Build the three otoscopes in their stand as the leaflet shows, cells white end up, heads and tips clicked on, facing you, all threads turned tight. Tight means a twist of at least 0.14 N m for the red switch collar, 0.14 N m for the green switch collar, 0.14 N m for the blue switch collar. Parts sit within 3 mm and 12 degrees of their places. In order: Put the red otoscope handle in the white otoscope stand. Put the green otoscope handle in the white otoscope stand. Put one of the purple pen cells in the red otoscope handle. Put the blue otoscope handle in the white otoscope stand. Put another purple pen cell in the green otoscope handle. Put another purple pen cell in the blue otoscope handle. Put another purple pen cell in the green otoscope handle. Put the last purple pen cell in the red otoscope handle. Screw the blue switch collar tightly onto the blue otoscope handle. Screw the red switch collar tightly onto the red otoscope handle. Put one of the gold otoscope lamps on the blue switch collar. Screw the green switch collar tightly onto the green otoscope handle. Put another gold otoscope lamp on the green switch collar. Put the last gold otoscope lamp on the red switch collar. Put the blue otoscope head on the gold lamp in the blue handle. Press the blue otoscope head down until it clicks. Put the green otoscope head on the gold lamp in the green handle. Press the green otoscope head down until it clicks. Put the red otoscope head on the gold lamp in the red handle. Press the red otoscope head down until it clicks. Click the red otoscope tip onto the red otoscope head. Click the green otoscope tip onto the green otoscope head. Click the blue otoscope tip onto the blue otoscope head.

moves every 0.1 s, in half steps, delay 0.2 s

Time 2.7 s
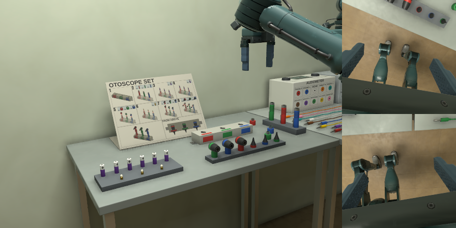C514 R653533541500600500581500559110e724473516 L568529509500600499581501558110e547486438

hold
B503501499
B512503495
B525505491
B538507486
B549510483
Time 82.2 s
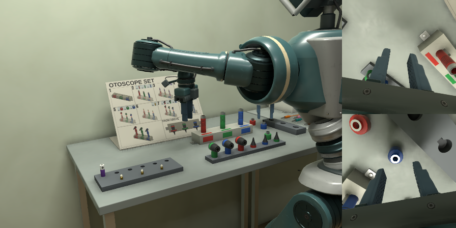C514 R601597599500600499598500482045e674544579 L507580543500600501552499585030e479512476

R498506509500524500500 L415512427500496500500e492520410
R500508507500516500500 L415512427499496502500e498522412
R499506504500508500500 L415514427
L414512428499496502500
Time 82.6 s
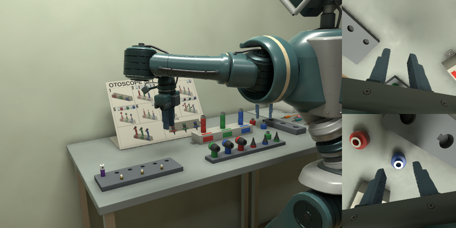C514 R601597602500600500593500462045e672544579 L489582527500600501550499586030e475515455

R500498500 L414512428
L415512427498496499500
L415512427
L417512428500496500500
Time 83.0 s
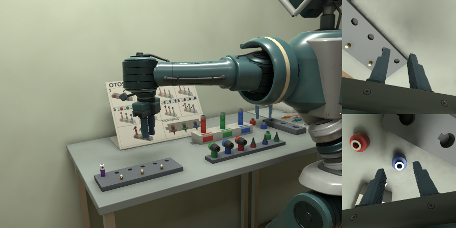C514 R601598602500600500592500460045e672545579 L471585512500600500548500588030e477520439

L415512429
L415512430499496502500
L417514428
L421516431499498502500
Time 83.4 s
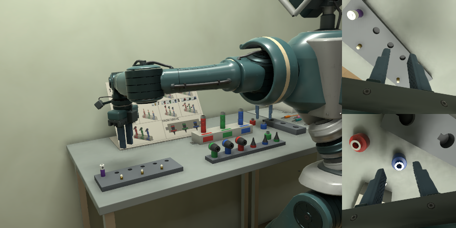C514 R601598602500600500592500460045e672545579 L453587497501600501546499589030e480524428

L438518446500498500500
L458520466
L480514483499498502500
L492506494
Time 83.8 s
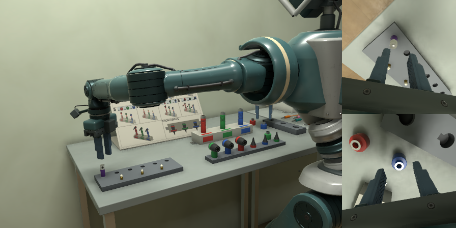C514 R601598602500600500592500460045e672545579 L439590486501600500545499589030e482526424

hold
hold
R498520499 L502514504
R500540497 L502526504
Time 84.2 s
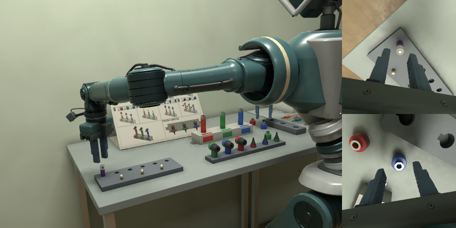C514 R601598602500600500592500460045e672545579 L436592483500600500544500590030e482526424

R500550497 L500530503
R500542500 L502526501
R500526500 L500516500
L500506500
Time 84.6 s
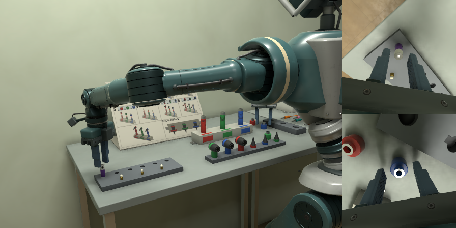C514 R601606602500600500592500460045e672548579 L436597484500600500544500590030e481526425

hold
R500500500502500501477 L500500500500500500480
L500500500
hold
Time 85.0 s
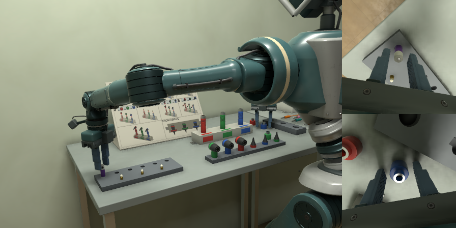C514 R601608602500600500592500460045e671549578 L436599484500600500544500590030e481526425

hold
L500500500500500500495
hold
R500500500500500500493
hold
R500500500500500500504
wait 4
L503476502
L508454509
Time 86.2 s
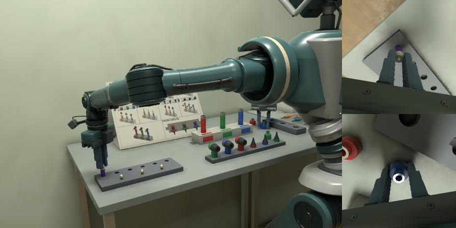C514 R601608602500600500592501460028e672549578 L436599484500600500544500590013e481526425

L532448531
L556458552
L570468567
L576474572
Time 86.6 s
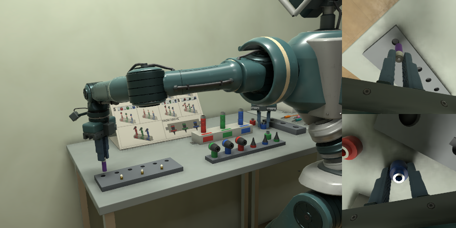C514 R601608602500600500592501460028e672549578 L438593485500600500544500590013e481525424

L578478573e488484533
L578480573e487480540
Re499496502 L576480572e485476546
L576480572
